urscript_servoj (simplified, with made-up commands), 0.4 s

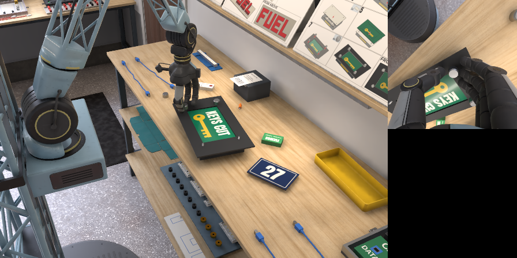R joints -4 24 23 126 -17 33 -12, 527 207 79, 0 0 -100, 63 78 0, 32, tips 0 -29 176, 30 26 178, 0 27 178, -30 26 178. Torso joints 487. Camera 98 -1019 869, 29 77 -57, 93 -37 -2
servoj([-0.0674, 0.4156, 0.4049, 2.1937, -0.2893, 0.5791, -0.2107])
rq_move(202)
set_thumb([0.000, -0.029, 0.176])
set_index([0.030, 0.026, 0.178])
set_middle([0.000, 0.027, 0.178])
set_ring([-0.030, 0.026, 0.178])
set_torso([0.487])

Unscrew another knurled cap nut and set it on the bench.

servoj([-0.2133, 0.4009, 0.2356, 2.1868, -0.1528, 0.5717, 0.4415])
set_thumb([0.000, -0.028, 0.176])
